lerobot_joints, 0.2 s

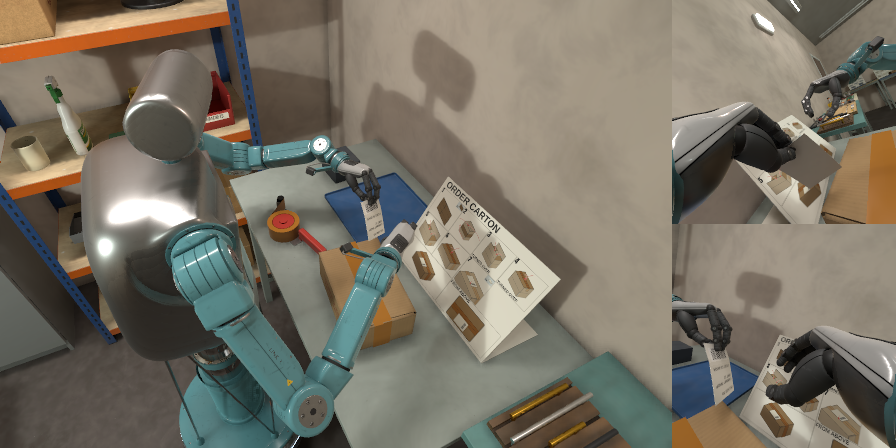R joints 19 38 -19 121 47 -40 29, 503 -130 1029, 30 62 -72, 86 15 49, 32, tips 15 23 124, 21 70 125, 4 71 125. L joints 40 29 -37 91 103 -43 -43, 521 35 1015, 8 -71 -70, -46 60 -65, 0, tips 16 -43 123, 21 -51 125, 6 -52 124. Torso joints 349. Base. Camera 69 -745 1795, 29 66 -70, 91 -42 -2
{"right_j1.pos": 18.9, "right_j2.pos": 37.9, "right_j3.pos": -19.5, "right_j4.pos": 120.7, "right_j5.pos": 46.9, "right_j6.pos": -40.5, "right_j7.pos": 28.6, "right_grip.pos": 34, "right_thumb_x.pos": 15.1, "right_thumb_y.pos": 23.2, "right_thumb_z.pos": 124.3, "right_index_x.pos": 21.4, "right_index_y.pos": 70.3, "right_index_z.pos": 124.9, "right_middle_x.pos": 4.3, "right_middle_y.pos": 70.7, "right_middle_z.pos": 125.0, "left_j1.pos": 40.1, "left_j2.pos": 29.2, "left_j3.pos": -36.5, "left_j4.pos": 90.6, "left_j5.pos": 103.0, "left_j6.pos": -43.3, "left_j7.pos": -42.7, "left_grip.pos": 0, "left_thumb_x.pos": 15.6, "left_thumb_y.pos": -42.6, "left_thumb_z.pos": 122.6, "left_index_x.pos": 21.1, "left_index_y.pos": -50.9, "left_index_z.pos": 125.0, "left_middle_x.pos": 5.5, "left_middle_y.pos": -52.3, "left_middle_z.pos": 124.1, "t1.pos": 348.5, "forward.pos": 0.0, "left.pos": 0.0, "turn_left.pos": 0.0}

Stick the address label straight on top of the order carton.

{"right_j1.pos": 14.1, "right_j2.pos": 38.2, "right_j3.pos": -15.8, "right_j4.pos": 124.3, "right_j5.pos": 40.2, "right_j6.pos": -49.7, "right_j7.pos": 37.5, "right_grip.pos": 34, "right_thumb_x.pos": 15.2, "right_thumb_y.pos": 22.8, "right_thumb_z.pos": 124.4, "right_index_x.pos": 21.4, "right_index_y.pos": 70.5, "right_index_z.pos": 125.0, "right_middle_x.pos": 4.3, "right_middle_y.pos": 70.0, "right_middle_z.pos": 125.1, "left_j1.pos": 39.3, "left_j2.pos": 16.9, "left_j3.pos": -33.1, "left_j4.pos": 77.4, "left_j5.pos": 113.9, "left_j6.pos": -54.0, "left_j7.pos": -65.0, "left_grip.pos": 0, "left_thumb_x.pos": 20.1, "left_thumb_y.pos": -72.5, "left_thumb_z.pos": 105.7, "left_index_x.pos": 18.4, "left_index_y.pos": -24.9, "left_index_z.pos": 109.7, "left_middle_x.pos": 4.5, "left_middle_y.pos": -41.9, "left_middle_z.pos": 118.7, "t1.pos": 348.6, "forward.pos": 0.0, "left.pos": -0.1, "turn_left.pos": 0.0}
